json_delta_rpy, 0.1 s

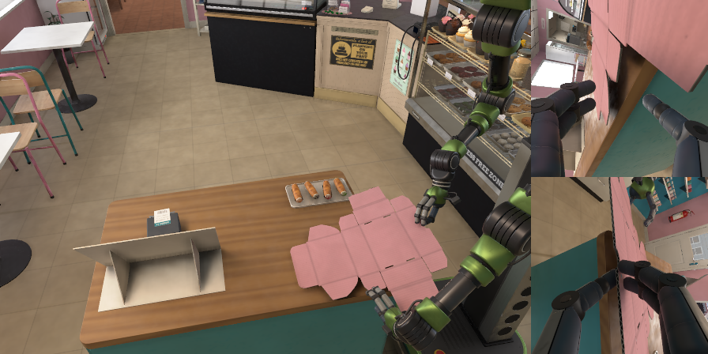R 297 -23 124, 68 58 -44, 54 1 84, 0, tips 0 -6 144, 12 7 145, -12 10 145. L 543 204 49, 16 -93 -34, -27 29 -92, 55, tips 0 37 146, 12 -36 147, -12 -36 146. Base. Camera 943 877 1123, -9 -78 -62, -99 15 -4

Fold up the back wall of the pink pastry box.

{"left": {"position": {"x": -0.5, "y": -12.5, "z": -0.1}, "grip": 0.36, "thumb": {"thumb_x": 0.0, "thumb_y": -1.0, "thumb_z": 0.0}, "middle": {"middle_x": 0.0, "middle_y": 1.0, "middle_z": 0.0}}}
